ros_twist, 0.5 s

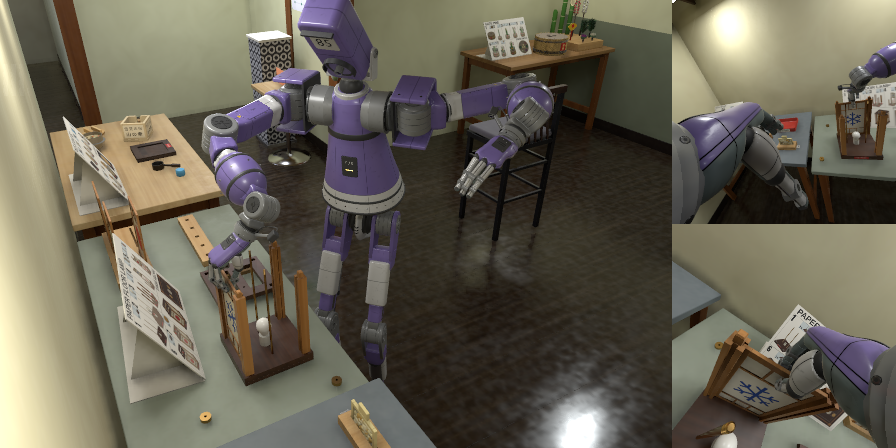R 586 -128 257, 1 -4 -100, 74 -68 3, 2, tips 15 38 124, 23 54 125, 6 55 125, -10 43 56. L 288 400 490, 17 -38 -91, -95 20 -26, 96, tips 15 12 123, 21 -106 124, 4 -106 125, -13 -107 122. Base. Camera 1526 549 1095, -80 -32 -51, -37 93 -2

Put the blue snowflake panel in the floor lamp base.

right_twist: {linear: {x: 0.001, y: -0.001, z: 0.000}, angular: {x: 0.00, y: 0.00, z: 0.00}}
right_gripper: {position: 0.006}
right_thumb: {thumb_x: -0.004, thumb_y: -0.026, thumb_z: 0.007}
right_index: {index_x: 0.003, index_y: 0.016, index_z: 0.005}
right_middle: {middle_x: 0.001, middle_y: 0.012, middle_z: 0.003}
right_ring: {ring_x: 0.000, ring_y: 0.000, ring_z: 0.000}
left_twist: {linear: {x: 0.000, y: 0.000, z: 0.000}, angular: {x: 0.00, y: 0.00, z: 0.00}}
left_gripper: {position: 0.096}
left_thumb: {thumb_x: 0.000, thumb_y: 0.000, thumb_z: 0.000}
left_index: {index_x: 0.000, index_y: 0.000, index_z: 0.000}
left_middle: {middle_x: 0.000, middle_y: 0.000, middle_z: 0.000}
left_ring: {ring_x: 0.000, ring_y: 0.000, ring_z: 0.000}
cmd_vel: {linear: {x: 0.000, y: 0.000}, angular: {z: 0.000}}
